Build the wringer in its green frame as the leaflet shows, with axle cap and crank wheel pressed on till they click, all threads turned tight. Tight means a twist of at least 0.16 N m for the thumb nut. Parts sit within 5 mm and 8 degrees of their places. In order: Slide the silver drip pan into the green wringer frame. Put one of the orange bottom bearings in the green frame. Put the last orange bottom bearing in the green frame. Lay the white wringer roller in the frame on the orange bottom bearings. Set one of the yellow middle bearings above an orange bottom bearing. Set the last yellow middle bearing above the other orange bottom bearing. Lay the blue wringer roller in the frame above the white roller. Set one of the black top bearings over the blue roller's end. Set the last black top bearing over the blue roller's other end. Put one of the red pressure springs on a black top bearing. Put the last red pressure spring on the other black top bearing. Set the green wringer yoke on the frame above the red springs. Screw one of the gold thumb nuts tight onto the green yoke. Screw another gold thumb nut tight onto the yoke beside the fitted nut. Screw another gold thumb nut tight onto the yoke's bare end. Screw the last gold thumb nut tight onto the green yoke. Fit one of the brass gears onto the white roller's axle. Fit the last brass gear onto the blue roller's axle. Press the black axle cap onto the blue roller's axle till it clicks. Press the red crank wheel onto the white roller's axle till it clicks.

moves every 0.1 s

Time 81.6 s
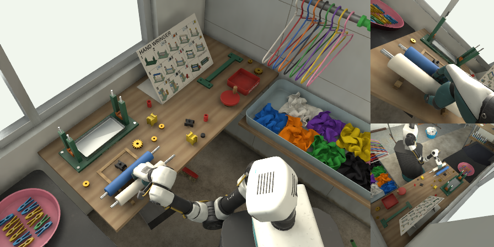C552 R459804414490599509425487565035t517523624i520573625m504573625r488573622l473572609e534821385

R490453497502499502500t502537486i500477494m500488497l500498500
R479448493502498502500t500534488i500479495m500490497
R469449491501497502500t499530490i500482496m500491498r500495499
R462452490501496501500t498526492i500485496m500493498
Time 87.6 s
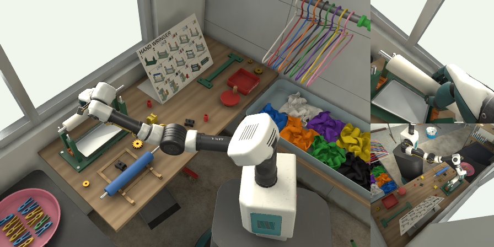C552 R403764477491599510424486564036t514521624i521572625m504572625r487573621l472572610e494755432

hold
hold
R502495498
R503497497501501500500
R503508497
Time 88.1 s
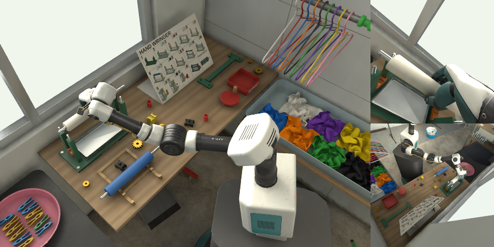C552 R404763476491599511424486564036t514522624i521572625m504572625r487573621l472572610e494756432

R502523498
R502533499t500525493
R502536499
R502537499
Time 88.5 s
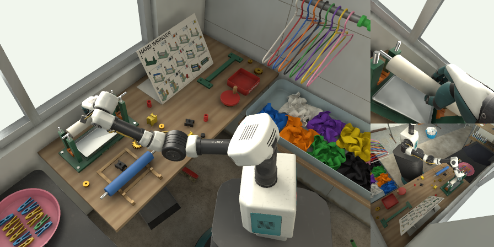C552 R404777476491599511425486564036t515521624i521572625m504572625r487573621l472572610e496766431

R501536499
R501535498
R502533498
R502524498
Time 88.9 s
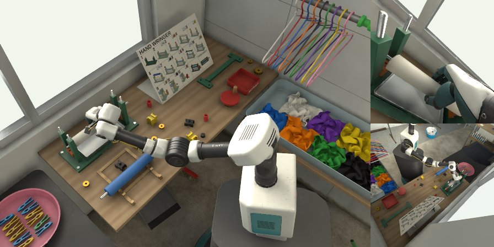C552 R404793476491599511425486564036t515521624i521572625m504572625r487573621l472572610e499775431

R502514499
R501507499
R501506499
R501502499
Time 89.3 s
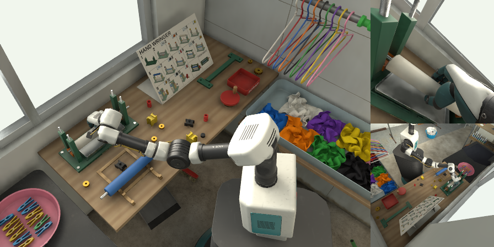C552 R404799476491599511425486564036t515521624i521572625m504572625r487573621l472572610e500778431

R502499499
Rl501498499
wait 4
R501499499t500513497i500494499m500497499r500498500l500499500
Rt500499500i500499500m500499500r500499500l500499500
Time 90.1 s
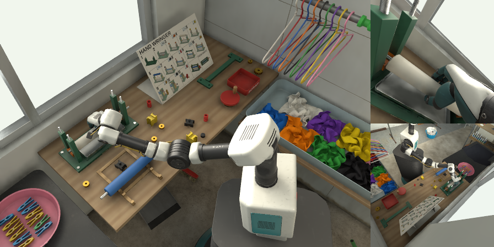C552 R404799476491599511425486564037t515521624i521572625m504573625r487573621l473572609e500778431

Rt500498500i500502500m500502500r500502500l500502500
Rt500496500i500504500m500504500r500505500l500505500
Rt500490500i500511500m500511500r500511500l500513500
Rt500491500i500508500m500508500r500507500l500511500
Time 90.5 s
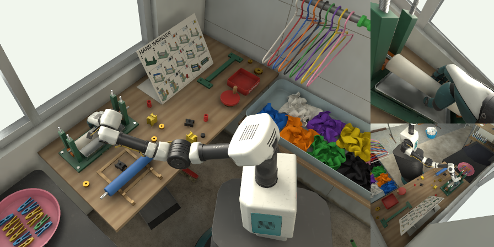C552 R404799476491599511425486564052t515514624i521580625m504580625r487581622l473582609e500778431

Rt500495500
hold
hold
hold
Rl499500500
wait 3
R501484499t500505500i500495500m500495500r500495500l500494500
R502470499499499500500
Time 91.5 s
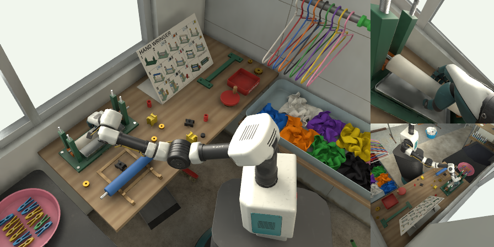C552 R404798476491599511425486564055t515512624i521581625m504581625r487581622l472583609e500777431

R508459499498494500500t500505500i500495500m500495500r500495500
R516460500496487499500t500504500m500499500r500498500
R526467501493480498500t501515498i500492499m500496499
R533476500491475498500t500504500i500497500m500498500
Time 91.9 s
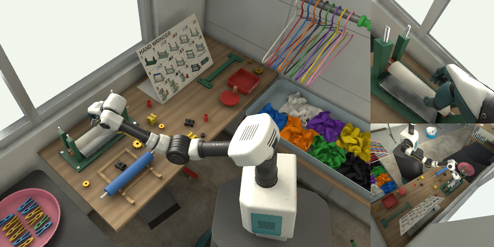C552 R410783476491600504415490552041t515520624i521575625m504577625r487577622l472579609e500775435

R538483500491473498500t500497500i500502500m500499500
R540484499491472498500m500501501
R542486499491472498500m500501500
R542487498491472499500
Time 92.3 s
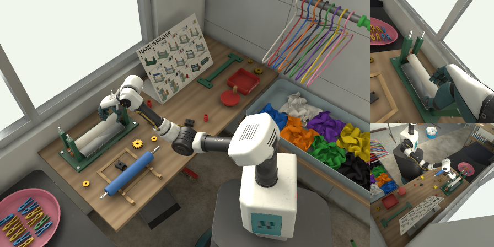C552 R425777476495599489401497516044t515518624i521576625m504576625r487577622l472579609e506780450

R543489498490472499500
R544491499490472499500
R550496501489473499500
R555503503489475498500
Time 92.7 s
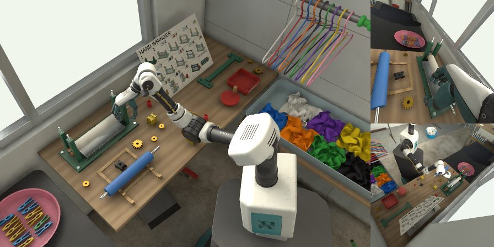C552 R444774476503597476403497477044t515517624i521577625m504576625r487577622l472579609e518781467

R559510503489477497500
R561516503489480496500
R561520502490484495500
R560521501492486494500
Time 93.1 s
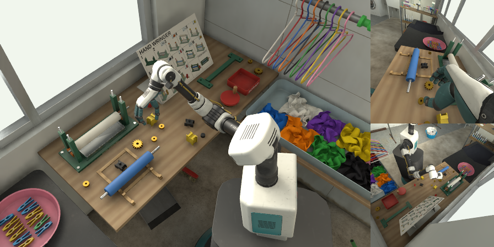C552 R469780477516593466413497451044t515517624i521577625m504576625r487577622l472579609e542783485

R559521499493487494500
R559522499493488494500
R559522499493488493500
R556521500493489492500
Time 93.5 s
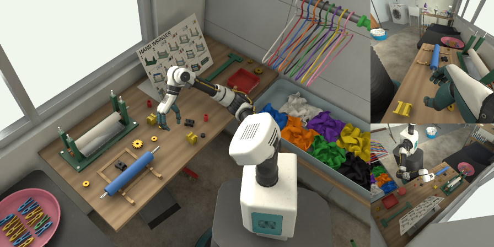C552 R493789477530588463424499435044t515517624i521577625m504576625r487577622l472579609e569775497

R548518499493491492500
R536513499495494494500
R520507499497497496500
hold
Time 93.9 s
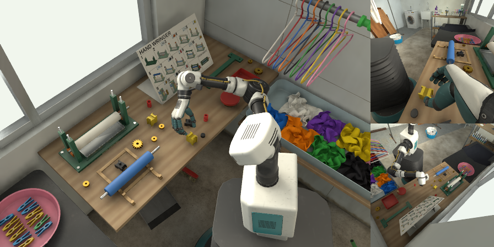C552 R509795477541582460431500428044t515517624i521577625m504576625r487577622l472579609e582761501

hold
R501498500
hold
R501498499
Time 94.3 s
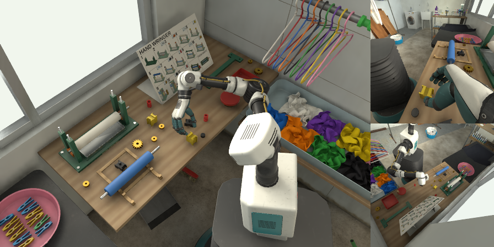C552 R509795477541582460430500428044t515517624i521577625m504576625r487577622l472579609e582760501

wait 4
R501499499
hold
hold
hold
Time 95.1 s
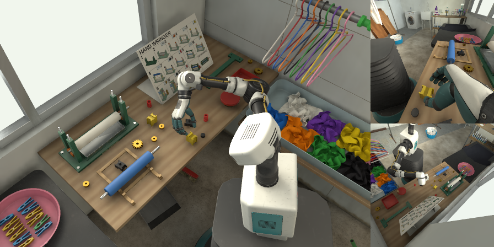C552 R509795477541582460430500428044t515517624i521577625m504576625r487577622l472579609e582761501

R501510499501499500500
R500522500
R500524500500499500500
R501517500
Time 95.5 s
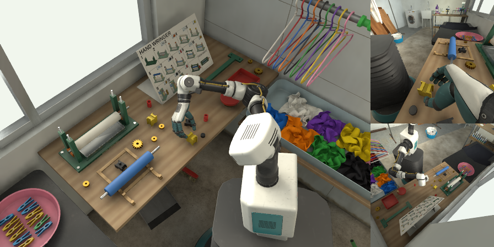C552 R508803477542582461431500427044t515517624i521577625m504576625r487577622l472579609e581767500

R501509499
hold
hold
hold
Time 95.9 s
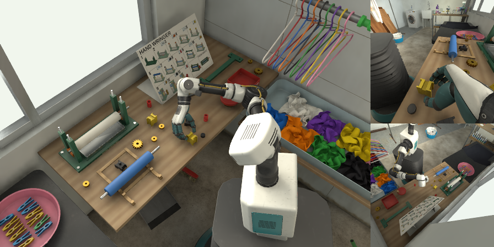C552 R508805477542582461431500427044t515517624i521577625m504576625r487577622l472579609e581769499

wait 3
Rt505511501i501496501
hold
Rt504510500i501496501
Ri500496500
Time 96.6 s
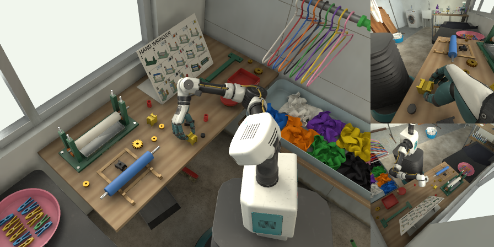C552 R508805477542582461431500427032t519527625i522573626m504576625r487577622l472579609e581769499

Ri500496500
Ri500496500
Ri500496500
Rt501503499i500496500
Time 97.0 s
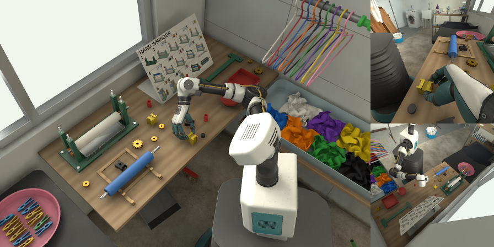C552 R508805477542582461431500427030t520528625i522570627m504576625r487577622l472579609e581769499

Rt502506498i499496500
Ri499496500
Rt502508498i499496500
Rt502508498
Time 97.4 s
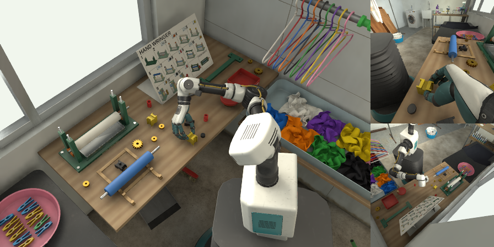C552 R508805477542582461431500427028t521530624i522571627m504576625r487577622l472579609e581769499

hold
R501493499
R501482499
R498468501501503500500
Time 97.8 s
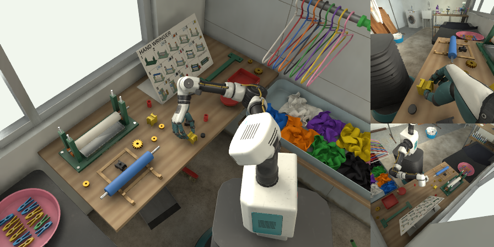C552 R508802477542582461431500427028t522531624i522572628m504576625r487577622l472579609e581767500

R493457504503509499500
R486452509505516499500
R479453514507522499500
R476457518507526499500
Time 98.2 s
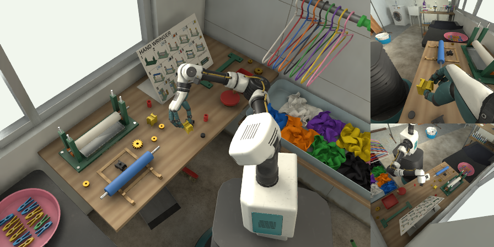C552 R503785481535584458418505443028t522531624i522572628m504576625r487577622l472579609e582756502

R474459520506527499500
R475460520505528500500
R476462519504528501500
R479462519503528501500
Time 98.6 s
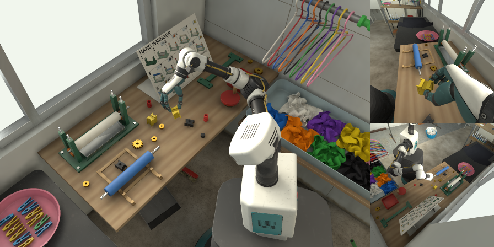C552 R491769490518587454403509479028t522532624i522572628m504576625r487577622l472579609e579755502

R480464517501528502500
R481466517500528503500
R483466517499528504500
R484466517497527504500
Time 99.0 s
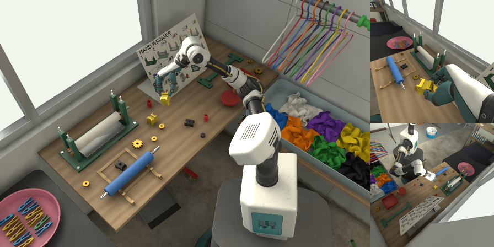C552 R482755497495588452402505519028t522532624i522572628m504576625r487577622l472579609e574757502

R485467516496527505500
R486470514495525505500
R489474512496522505500
R492482508497515504500
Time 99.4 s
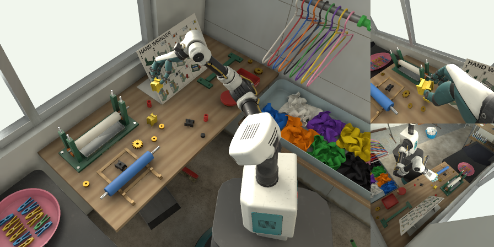C552 R476743504472583452414501551028t522532624i522572628m504576625r487577622l472579609e567760501

R496490503498507503500
R500496500499502501500
hold
R501498498
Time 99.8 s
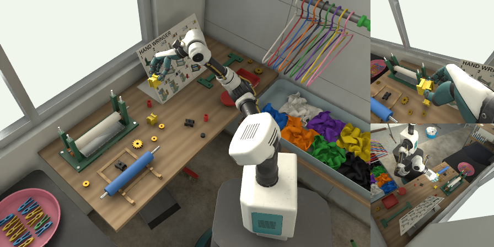C552 R475741505467582452418501557028t522532624i522572628m504576625r487577622l472579609e566761501

hold
hold
hold
hold
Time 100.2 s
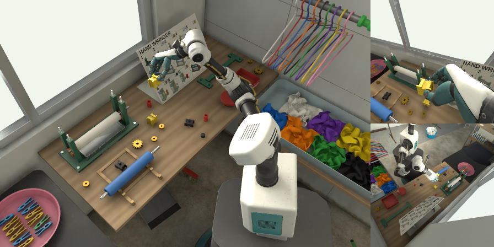C552 R474741505467582452418500557028t522532624i522572628m504576625r487577622l472579609e566761501

B502505497
B506514493
B511525488
B516534483
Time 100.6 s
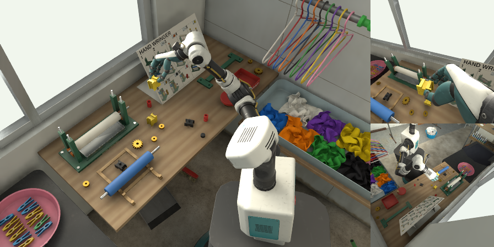C552 R474741502466582453419500559028t522532624i522572628m504576625r487577622l472579609e564761496

B520543478
B523550475
B525554473
B527558471
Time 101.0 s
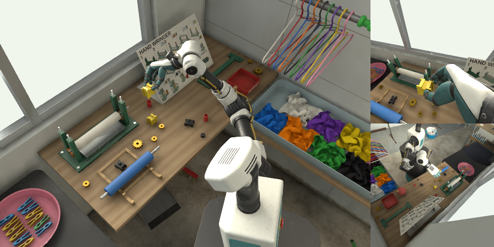C552 R469741490463582456424500565028t522532624i522572628m504576625r487577622l472579609e560761479

B528560469
B528560469
B527558470
B526556471
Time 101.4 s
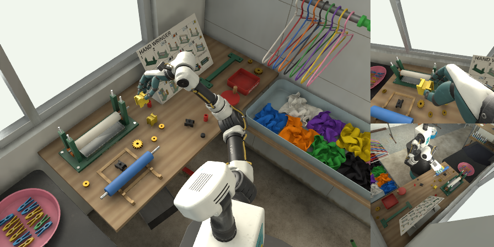C552 R463741477459582460431500572028t522532624i522572628m504576625r487577622l472579609e553761458

B524551474
B520544478
B516536482
B512527486
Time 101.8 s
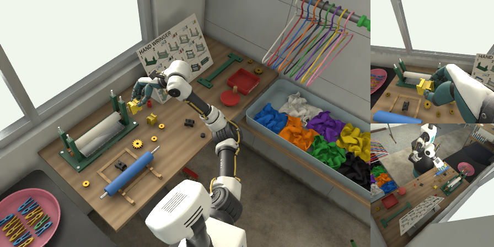C552 R458741468456582463435500576028t522532624i522572628m504576625r487577622l472579609e546761442

B508518490
B503508496
hold
hold
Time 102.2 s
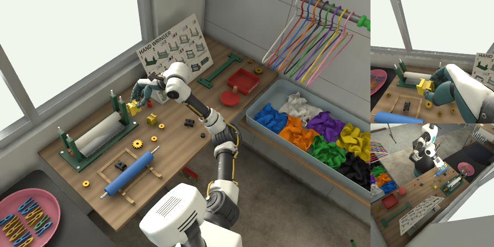C552 R458741468456582463436500577028t522532624i522572628m504576625r487577622l472579609e545760438

hold
hold
hold
hold
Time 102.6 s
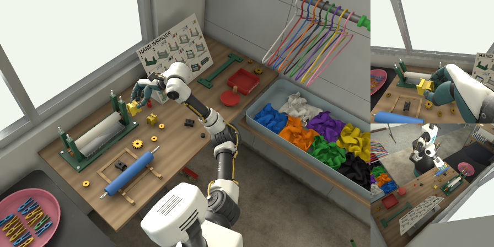C552 R457741467456582463436500577028t522532624i522572628m504576625r487577622l472579609e544761438

hold
hold
hold
hold
R494500506502507499500
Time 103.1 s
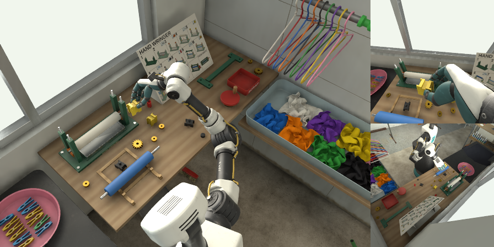C552 R458741467456582463436500577028t522532624i522572628m504576625r487577622l472579609e544761438

R488501513504515498500
R482503518504522498500
R481504521505526499500
R481504521504528500500
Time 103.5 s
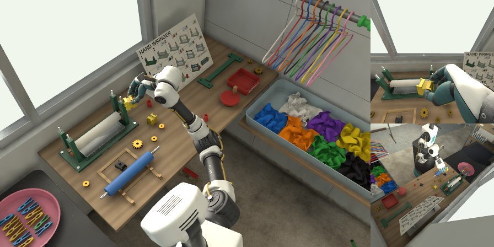C552 R451743475450584480459497591028t522532624i522572628m504576625r487577622l472579609e524770437

R481504520504529500500
R481504519503529500500
R481505517502529501500
R482505516502529501500
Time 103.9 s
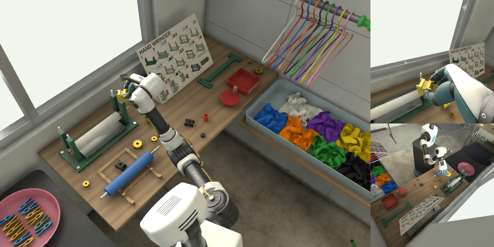C552 R443746485446584504498494600028t522532624i522572628m504576625r487577622l472579609e498776427

R482505516503529501500
R481504515503528501500
R481505515503529502500
R481507514504529503500
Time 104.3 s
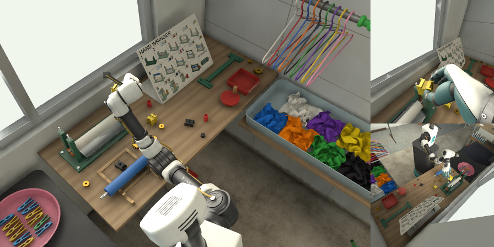C552 R436748493451582528538491592028t522532624i522572628m504576625r487577622l472579609e481774417

R483510512505527503500
R487516508505522502500
R492522504504516502500
R496526501
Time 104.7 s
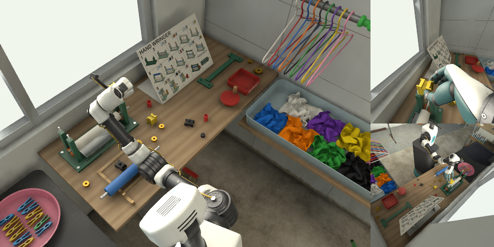C552 R430755498460579547565488575028t522532624i522572628m504576625r487577622l472579609e474773411

R499525500501503501500
R501515499
hold
hold
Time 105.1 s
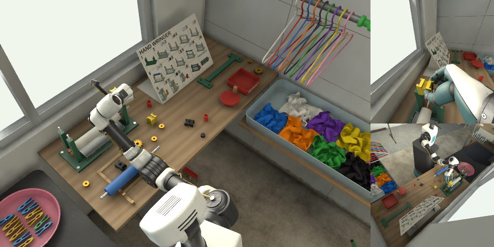C552 R430762498461578549567488573028t522532624i522572628m504576625r487577622l472579609e476778410

hold
hold
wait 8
R500498498501500500500
R501499498502499500500
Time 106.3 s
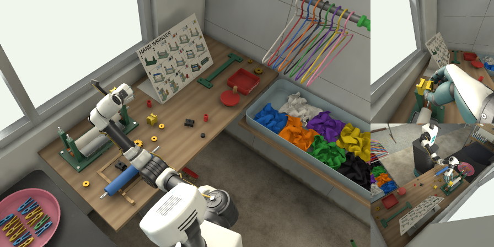C552 R430762498461578549567488573028t522532624i522572628m504576625r487577622l472579609e476778409

R501502498
R501507498
R501516498
R501526499
